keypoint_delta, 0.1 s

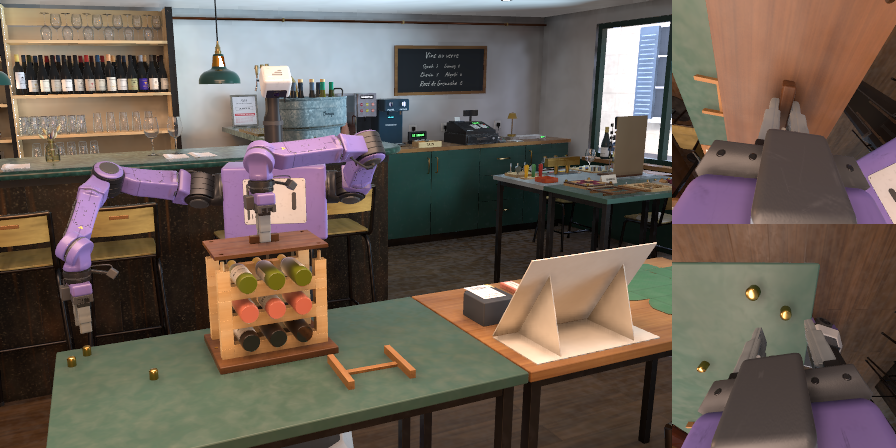R -690 616 1561, 0 100 0, -54 0 84, 56. L -200 393 1602, 0 100 0, -36 0 93, 16. Base. Camera 1507, 0 22 98, 100 2 0

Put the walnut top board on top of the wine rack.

R500521502502500496497501504 L500506501506500485495500514
